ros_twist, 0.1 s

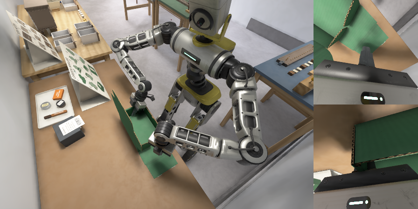R 384 -131 22, 44 -5 -90, 12 99 0, 9. L 426 192 101, 0 -1 -100, -35 94 -1, 0. Base. Camera 622 378 806, -40 -47 -79, -79 62 3

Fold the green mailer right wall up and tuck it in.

right_twist: {linear: {x: 0.000, y: 0.000, z: 0.000}, angular: {x: 0.00, y: 0.00, z: 0.00}}
right_gripper: {position: 0.000}
left_twist: {linear: {x: 0.023, y: 0.221, z: -0.122}, angular: {x: -0.05, y: -0.04, z: -1.27}}
left_gripper: {position: 0.000}
cmd_vel: {linear: {x: 0.000, y: 0.000}, angular: {z: 0.00}}
